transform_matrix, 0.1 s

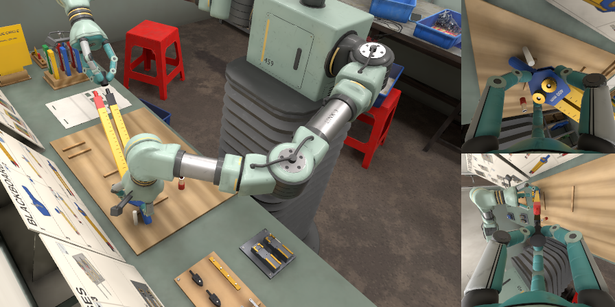R 513 -259 1071, 13 75 -65, -61 -46 -65, 13, tips 0 -14 147, 12 7 146, -12 8 147. L 571 1 868, -9 -35 -93, 76 -63 17, 50, tips 0 39 146, 17 -11 145, -34 -21 146. Base. Camera 855 556 1586, -54 -51 -67, -74 66 10
right matrix: 0.785 -0.606 0.129 0.513 -0.476 -0.456 0.752 -0.259 -0.397 -0.652 -0.646 1.071; gripper: 0.013; thumb: 0.000 -0.014 0.147; index: 0.012 0.007 0.146; middle: -0.012 0.008 0.147
left matrix: 0.641 0.763 -0.088 0.571 0.695 -0.625 -0.355 0.001 -0.326 0.166 -0.931 0.868; gripper: 0.050; thumb: 0.000 0.039 0.146; index: 0.017 -0.011 0.145; middle: -0.034 -0.021 0.146
base: 0.000 0.000 0.000

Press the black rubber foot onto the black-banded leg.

right matrix: 0.785 -0.606 0.128 0.513 -0.475 -0.456 0.752 -0.258 -0.397 -0.651 -0.647 1.071; gripper: 0.000; thumb: -0.001 0.001 0.139; index: -0.005 -0.003 0.135; middle: 0.006 -0.006 0.135
left matrix: 0.640 0.763 -0.090 0.571 0.693 -0.624 -0.362 0.001 -0.332 0.170 -0.928 0.869; gripper: 0.036; thumb: 0.000 0.025 0.143; index: 0.013 -0.009 0.144; middle: -0.019 -0.006 0.140
